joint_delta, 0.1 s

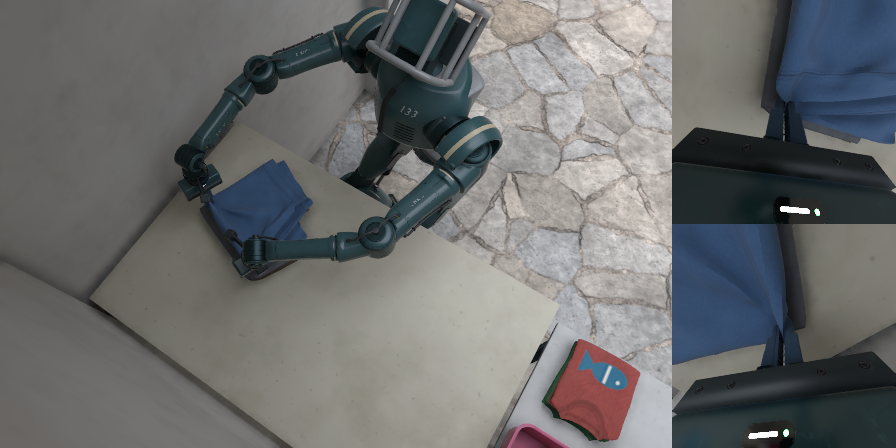R joints 87 16 -98 39 -81 76 -71, 651 -175 69, 8 11 -99, 100 5 8, 5. L joints 84 11 -92 43 -81 71 -56, 637 69 66, 9 -27 -96, -99 -7 -7, 4. Torso joints 355. Base. Camera 650 626 1498, -18 -34 -92, -84 54 -4

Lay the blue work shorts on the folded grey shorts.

R492488500478496485489495 L494494496488491483498496 B500500500
